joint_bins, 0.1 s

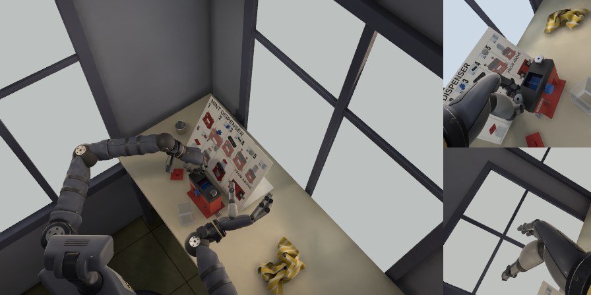R joints 139 51 -105 126 -152 85 7, 544 -203 554, 89 39 23, 40 -92 0, 96, tips 15 -12 123, 21 106 124, 4 106 125, -13 107 122, -28 104 102. L joints 92 40 -83 86 91 -62 0, 624 134 173, 0 0 -100, -70 72 0, 18, tips 15 -31 124, 24 -65 125, 6 -64 125, -10 -41 57, -22 -41 51. Torso joints 666. Base. Camera 68 -523 1686, 40 36 -84, 67 -74 0

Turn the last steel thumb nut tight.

128 128 128 128 128 128 128 255 128 128 128 128 128 128 128 128 128 128 128 128 128 128 128 124 120 136 110 146 112 80 8 128 128 128 128 128 128 128 128 128 128 128 128 128 128 128 128 128 128 128
